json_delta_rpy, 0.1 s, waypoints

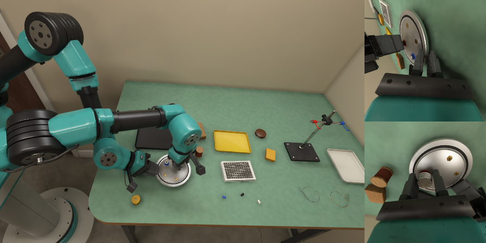R 799 48 47, 0 1 -100, -68 -74 0, 35. L 700 20 22, 79 7 -60, -60 -6 -80, 12. Camera 758 -342 708, 5 67 -74, 100 3 9

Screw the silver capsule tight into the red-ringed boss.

{"right": {"position": {"x": 0.9, "y": 0.3, "z": 1.2}, "rotation": {"roll": 0.0, "pitch": 0.0, "yaw": 15.2}}, "left": {"position": {"x": 1.1, "y": 0.6, "z": -1.1}, "rotation": {"roll": 0.0, "pitch": -0.5, "yaw": 0.1}, "grip": 0.10}}
